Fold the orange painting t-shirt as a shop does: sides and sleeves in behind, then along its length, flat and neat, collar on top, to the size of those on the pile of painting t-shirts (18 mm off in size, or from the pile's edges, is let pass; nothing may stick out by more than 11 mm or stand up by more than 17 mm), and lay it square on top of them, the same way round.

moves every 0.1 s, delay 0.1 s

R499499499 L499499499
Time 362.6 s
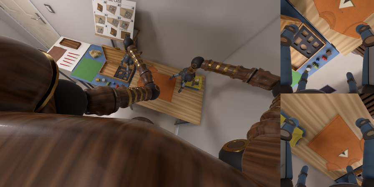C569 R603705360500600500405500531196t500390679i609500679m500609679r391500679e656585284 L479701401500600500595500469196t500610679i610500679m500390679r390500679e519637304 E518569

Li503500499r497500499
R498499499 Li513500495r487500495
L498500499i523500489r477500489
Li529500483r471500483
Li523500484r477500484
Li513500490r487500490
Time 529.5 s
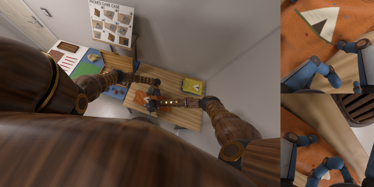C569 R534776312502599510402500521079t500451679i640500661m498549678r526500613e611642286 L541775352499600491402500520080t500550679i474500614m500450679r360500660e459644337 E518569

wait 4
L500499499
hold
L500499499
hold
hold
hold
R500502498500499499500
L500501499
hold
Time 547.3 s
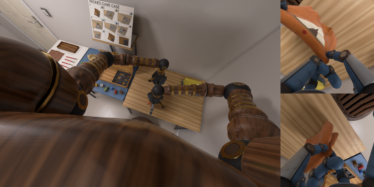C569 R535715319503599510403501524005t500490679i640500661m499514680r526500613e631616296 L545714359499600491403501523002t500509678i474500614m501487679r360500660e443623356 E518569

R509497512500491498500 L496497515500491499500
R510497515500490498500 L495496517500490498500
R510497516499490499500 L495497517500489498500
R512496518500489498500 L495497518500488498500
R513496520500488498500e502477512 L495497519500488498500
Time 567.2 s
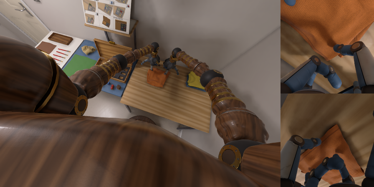C569 R577732410492600503467500405055t500463679i640500661m500537679r526500613e602617315 L540732423508600497467500405055t500538679i474500614m500463679r360500660e468627351 E518569

R499513498 L499513498
R500506498 L499506498
hold
hold
hold
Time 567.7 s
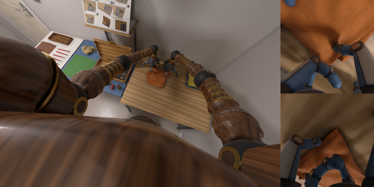C569 R577738410492600503467500406055t500463679i640500661m500537679r526500613e595619316 L540738423508600497467500405055t500537679i474500614m500463679r360500660e473627350 E518569

hold
hold
R500498497 L499499497
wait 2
R499498497
hold
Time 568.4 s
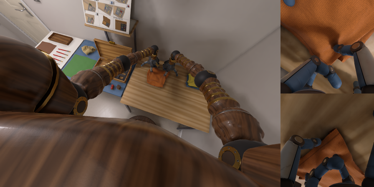C569 R577738410492600503467500406055t500463679i640500661m499537679r526500613e596619316 L540738423508600497467500405055t500537679i474500614m500463679r360500660e472627350 E518569

hold
R500499498
R500500498 L499500498
R499501498 L499501498
R499501498
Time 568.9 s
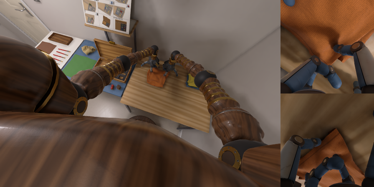C569 R577738410492600503467500406055t500463679i640500661m500537679r526500613e596619316 L540739423508600497467500405055t500537679i474500614m500463679r360500660e473627350 E518569

R499501498 L499500498
L499501498
hold
R500501498m500501500
L500501498
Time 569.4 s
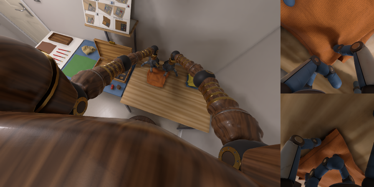C569 R577739410492600503467500406054t500463679i640500661m500537679r526500613e594619316 L540739423508600497467500405054t500537679i474500614m500463679r360500660e474627350 E518569

hold
hold
R499501498 L499501497
hold
hold
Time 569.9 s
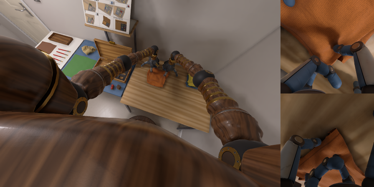C569 R577739410492600502467500406054t500463679i640500661m500536678r526500613e594619317 L540739423508600497467499405054t500536678i474500614m500463679r360500660e474626351 E518569

hold
Lt500493502m500505501
hold
Lt500493502m500505501
Lt500491499m500505501
Lm500506500
Lm500507499
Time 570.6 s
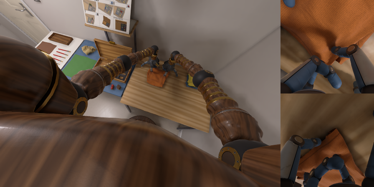C569 R577739411492600502467500406054t500463679i640500661m500536678r526500613e594619317 L540739423508600496467499405040t500527680i474500614m500468680r360500660e474626351 E518569

Lm500508498
hold
Lt500499500
Lt500498499
Lt500498498
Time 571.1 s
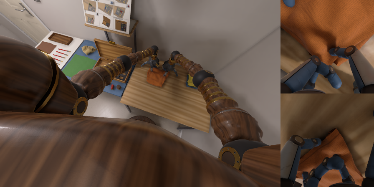C569 R577739410492600502467500406054t500463679i640500661m500536678r526500613e594619317 L540739423508600497468499405024t500521678i474500614m500477679r360500660e474627351 E518569

Lt500498498
hold
Rt500507502m500495501
Rt500508501
Rt500508501m500495501
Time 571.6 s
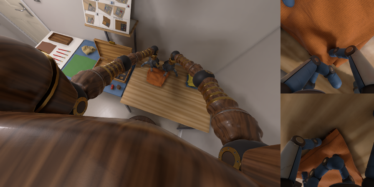C569 R577739410492600502467500406049t500466680i640500661m500534678r526500613e594619317 L540740423508600497468500405022t500519676i474500614m500477679r360500660e474627350 E518569

Rt500508500m500495500
Rt500508500m500495500
Rt500508500m500495500
Rt500507500m501495500
Rt500509499m501495500
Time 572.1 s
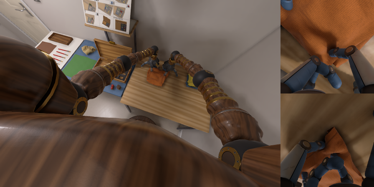C569 R577739410492600502467500406029t500479681i640500661m499527678r526500613e594619316 L540740423508600497468500405022t500519676i474500614m500477679r360500660e474627350 E518569

Rt500512496m501495500
Rt500514494m500495500
Rm500495500
Rt500506497m501495500
Rm501495500
